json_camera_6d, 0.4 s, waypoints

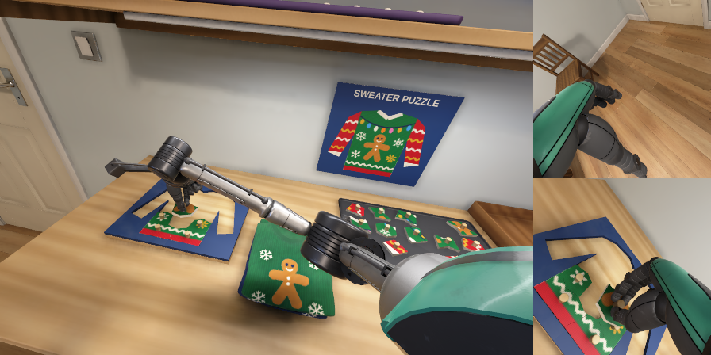R -222 71 584, -8 83 55, -20 -56 81, 5, tips 15 34 124, 24 54 125, 6 56 125, -10 41 62, -21 40 56. L -588 337 2, -8 82 57, 85 35 -40, 96, tips 15 12 123, 21 -106 124, 4 -106 125, -13 -107 122, -28 -104 102. Base. Head -34 27. Camera 494, 8 -83 -56
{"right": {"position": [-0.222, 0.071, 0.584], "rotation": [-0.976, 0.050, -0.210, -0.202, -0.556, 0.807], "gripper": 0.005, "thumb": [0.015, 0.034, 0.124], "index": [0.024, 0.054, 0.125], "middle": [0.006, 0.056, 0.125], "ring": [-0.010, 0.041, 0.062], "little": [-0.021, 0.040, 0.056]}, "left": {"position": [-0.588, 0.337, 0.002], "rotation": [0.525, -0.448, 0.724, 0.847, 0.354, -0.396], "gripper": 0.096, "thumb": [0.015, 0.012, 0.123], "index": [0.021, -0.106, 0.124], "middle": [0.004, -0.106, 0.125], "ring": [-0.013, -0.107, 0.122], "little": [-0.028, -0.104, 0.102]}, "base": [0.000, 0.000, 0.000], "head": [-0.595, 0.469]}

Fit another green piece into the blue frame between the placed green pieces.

{"right": {"position": [-0.246, 0.092, 0.601], "rotation": [-0.976, 0.043, -0.214, -0.201, -0.559, 0.805], "gripper": 0.000, "thumb": [0.014, 0.038, 0.123], "index": [0.023, 0.054, 0.125], "middle": [0.006, 0.053, 0.124], "ring": [-0.010, 0.041, 0.062], "little": [-0.021, 0.040, 0.056]}, "left": {"position": [-0.587, 0.336, 0.001], "rotation": [0.536, -0.441, 0.720, 0.841, 0.356, -0.408], "gripper": 0.096, "thumb": [0.015, 0.012, 0.123], "index": [0.021, -0.106, 0.124], "middle": [0.004, -0.106, 0.125], "ring": [-0.013, -0.107, 0.122], "little": [-0.028, -0.104, 0.102]}, "base": [0.000, 0.000, 0.001], "head": [-0.595, 0.470]}
